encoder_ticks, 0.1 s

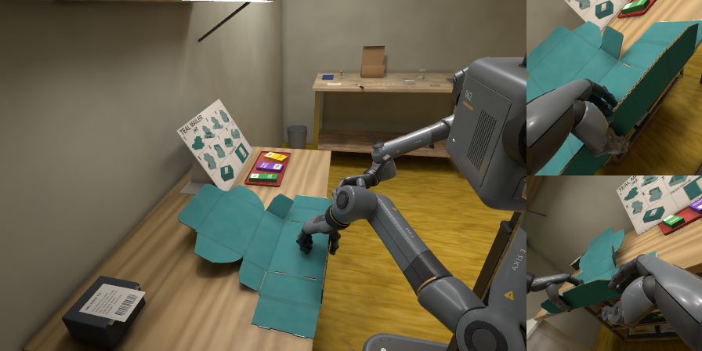R joints -37 51 -6 119 140 -27 -29, 348 -186 930, 13 95 -28, 99 -13 2, 33, tips 17 23 123, 26 71 125, 6 74 124, -15 75 121. L joints 15 36 -58 121 10 -72 50, 425 23 902, -11 -2 -99, -93 37 9, 53, tips 17 -14 123, 27 -87 125, 6 -79 124, -15 -76 121. Torso joints 767. Base. Camera 416 685 1506, 22 -85 -49, -97 -22 -4
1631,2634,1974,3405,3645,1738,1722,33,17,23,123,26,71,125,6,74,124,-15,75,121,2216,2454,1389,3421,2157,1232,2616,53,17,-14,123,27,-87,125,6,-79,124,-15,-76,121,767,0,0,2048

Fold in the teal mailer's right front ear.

1642,2632,1936,3425,3627,1776,1727,40,17,18,123,26,74,125,6,74,124,-16,76,121,2222,2446,1383,3396,2181,1219,2610,51,17,-13,123,27,-83,125,6,-78,125,-16,-76,121,766,0,0,2048
